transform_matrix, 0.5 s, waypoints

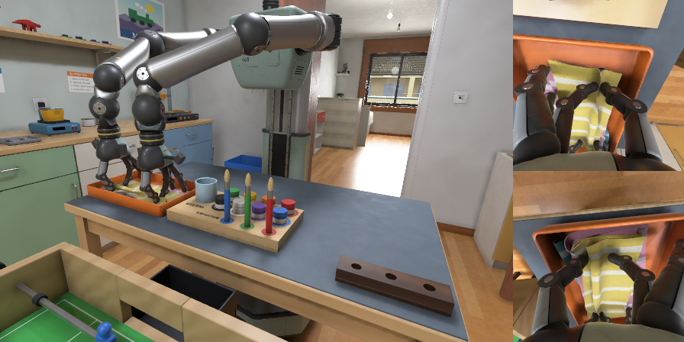R 638 -152 28, -6 -1 -100, -99 -16 6, 29, tips 0 -25 145, 23 102 129, 0 22 146, -23 102 129. L 622 31 30, -3 0 -100, 99 17 -3, 0, tips 0 10 146, 23 -78 145, 0 -7 148, -23 -77 145. Base. Camera 1026 658 318, -77 -56 -29, -59 80 2
right matrix: 0.159 -0.986 -0.057 0.638 -0.987 -0.159 -0.006 -0.152 -0.003 0.058 -0.998 0.028; gripper: 0.029; thumb: 0.000 -0.025 0.145; index: 0.023 0.102 0.129; middle: 0.000 0.022 0.146; ring: -0.023 0.102 0.129
left matrix: -0.168 0.985 -0.034 0.622 0.986 0.168 -0.001 0.031 0.005 -0.034 -0.999 0.030; gripper: 0.000; thumb: 0.000 0.010 0.146; index: 0.023 -0.078 0.145; middle: 0.000 -0.007 0.148; ring: -0.023 -0.077 0.145
base: 0.000 0.000 0.000

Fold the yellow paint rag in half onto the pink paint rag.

right matrix: 0.159 -0.985 -0.062 0.632 -0.987 -0.159 -0.007 -0.154 -0.003 0.063 -0.998 0.027; gripper: 0.027; thumb: 0.000 -0.023 0.145; index: 0.023 0.103 0.130; ring: -0.023 0.102 0.130
left matrix: -0.168 0.985 -0.036 0.614 0.986 0.168 -0.001 0.030 0.005 -0.035 -0.999 0.029; thumb: 0.000 -0.004 0.140; middle: 0.000 0.015 0.137
